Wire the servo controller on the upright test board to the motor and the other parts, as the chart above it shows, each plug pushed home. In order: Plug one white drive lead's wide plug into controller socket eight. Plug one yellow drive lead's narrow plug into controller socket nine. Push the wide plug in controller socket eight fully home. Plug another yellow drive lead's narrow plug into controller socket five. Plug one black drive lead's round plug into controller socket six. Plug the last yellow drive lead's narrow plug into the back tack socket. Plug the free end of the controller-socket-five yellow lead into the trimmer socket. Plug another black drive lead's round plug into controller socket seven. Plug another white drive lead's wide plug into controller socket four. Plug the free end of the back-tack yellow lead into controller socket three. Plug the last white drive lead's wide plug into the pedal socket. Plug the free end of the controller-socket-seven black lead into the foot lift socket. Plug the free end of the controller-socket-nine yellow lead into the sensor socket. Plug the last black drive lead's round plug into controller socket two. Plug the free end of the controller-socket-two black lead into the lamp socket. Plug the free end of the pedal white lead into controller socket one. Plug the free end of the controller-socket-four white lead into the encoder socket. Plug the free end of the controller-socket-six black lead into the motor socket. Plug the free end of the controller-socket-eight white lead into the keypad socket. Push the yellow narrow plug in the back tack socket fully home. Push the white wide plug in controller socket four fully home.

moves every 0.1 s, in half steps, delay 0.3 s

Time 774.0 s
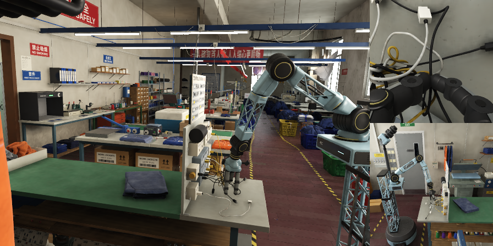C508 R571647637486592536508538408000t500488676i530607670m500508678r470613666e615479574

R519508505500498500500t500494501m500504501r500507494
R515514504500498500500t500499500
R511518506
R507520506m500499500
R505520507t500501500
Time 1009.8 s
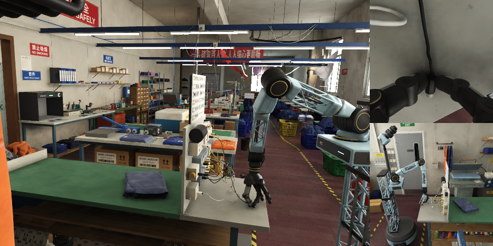C508 R603669607498599485586510550008t500483675i530610668m500514676r470609669e608497565

hold
Rt500511496m500485494r500495502
hold
R504498500500502500500
R510498502500504500500
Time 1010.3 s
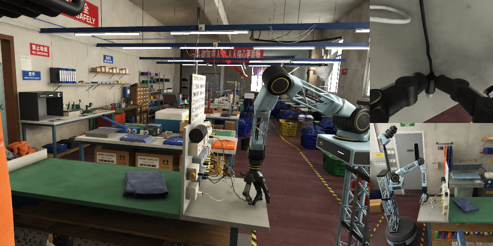C508 R603667607498599484586510550008t500483675i530599675m500514676r470597675e608495565

R519498505500508500500
R527496508500510500500
R533494510501512502500e501498502
R535496511499512503500e498502501
R535498511498514505500e495506509
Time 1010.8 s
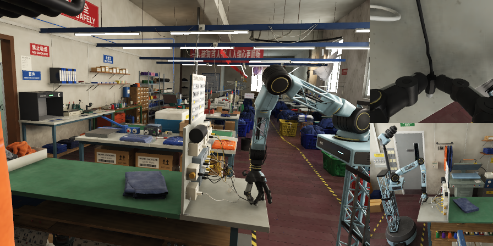C508 R607666608497599485589510545008t500483675i530599675m500514676r470596676e608494567

R532500514497516508500
R533500516497518512500
R531502515496518515500
R531504515496518515500
R530504518496518517500
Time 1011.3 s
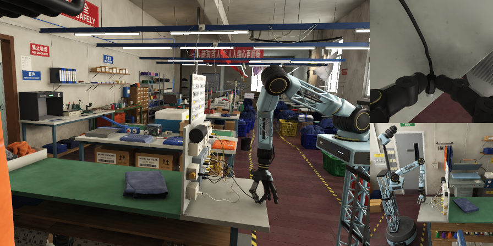C508 R616666612488598484593517532008t500483675i530599675m500514676r470596676e607496569

R531502517496518517500
R531502517498518516500
R529504516498516516500
R523506514498516516500
R519508514499514518500
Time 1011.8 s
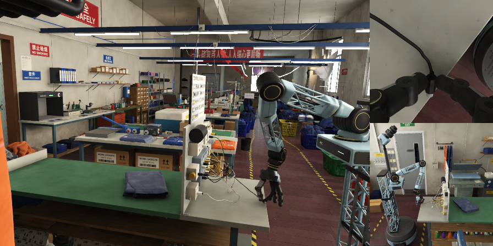C508 R622666615473595484594530517008t500483675i530599675m500514676r470596676e604503574

R515510513499512518500
R511510510499510513500
R508508508500508511500
hold
R503502501499502503500
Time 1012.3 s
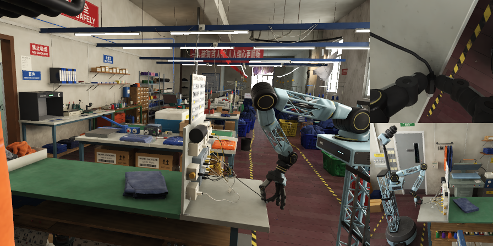C508 R627668619457590488590544504008t500483675i530599675m500514676r470596676e599515581

hold
hold
hold
hold
Rt500509497m500486494r500499501
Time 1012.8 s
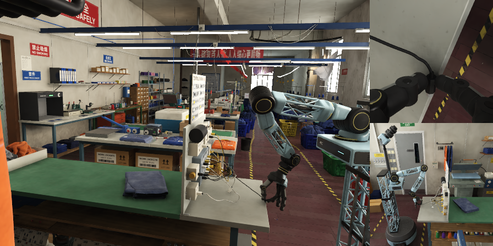C508 R628669620453588489588547502008t500483675i530599675m500514676r470596676e598520584

R501502497t500507498m500489496
R501506497t500506498m500491496e499510492
R500508500t500506498m500492497
R500506500m500495499
R500500500t500502500i500502498m500500501r500503498
Ri500503498r500505497
Rt500502500m500499500r500506497
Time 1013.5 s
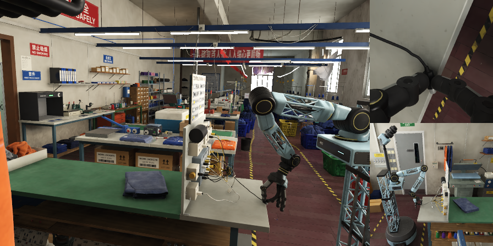C508 R628669620453588489588547502002t500485675i530599675m500510674r470595677e598522584

Rt500503500i500503498m500498500r500506497
hold
Ri500502499m500498499
R497502499500500496500
R492500501500500485500t500502499
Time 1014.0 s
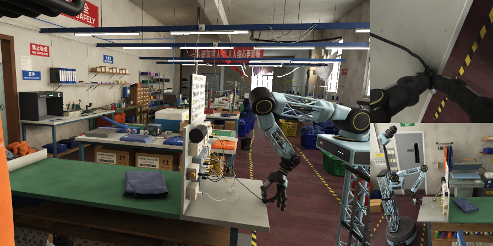C508 R628669620453588489588547502002t500485675i530602673m500510676r470601673e598521584

R487498501500498474500i500499500
R484498503501494471500i500498501r500499500
R485498505501492473500r500499501
R485498506501490478500t500502499i500499501m500497499r500499501
R485500506503490481500i500499501r500499501
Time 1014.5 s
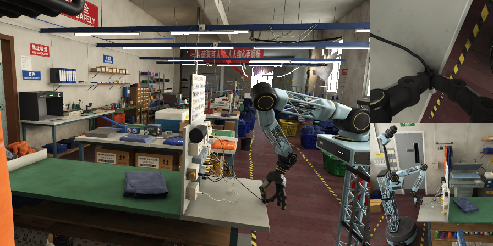C508 R627669620464593488593536503001t500486675i530603672m500511676r470603672e601510581

R486500508502490484500t500502500m500497499
R487500506503490486500i500499500r500499500
R488500507503490486500r500499500
R487500506501490488500i500499500m500497499
R487500506500488491500e504492498
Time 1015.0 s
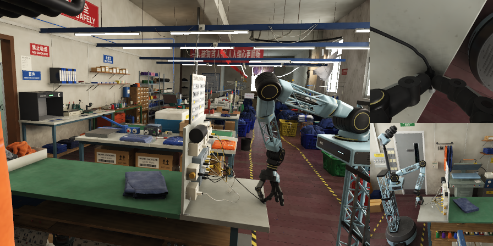C508 R624668621482598487597519512000t500487675i530601673m500510676r470601673e604501580

R487500506501486493500t500503499m500498500e502496495
R487502506503486492500
R488502507502486495500m500497500
R488500507501484497500m500496499
R488500507500484500500
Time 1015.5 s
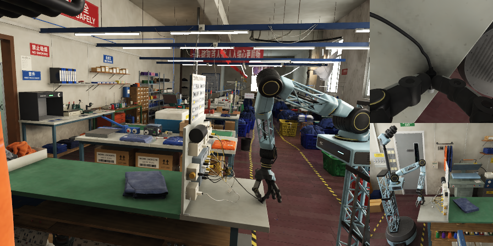C508 R621668623492599487597510523000t500488675i530600674m500510676r470600673e605498580

R491502504500488500500t500501500m500499500
Rt500499500m500501500
hold
Rm500502500
Rt500498500
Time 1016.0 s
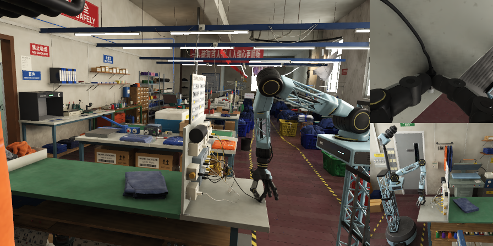C508 R618668624496599487593508535000t500488675i530600674m500510676r470600673e605498580

Rt500497500m500503500
Rt500491500i500504498m500508500r500504498
Rt500488501i500514492m500509501r500514492
Rt500488501i500518488r500516490
Rt500495501i500516489r500516489
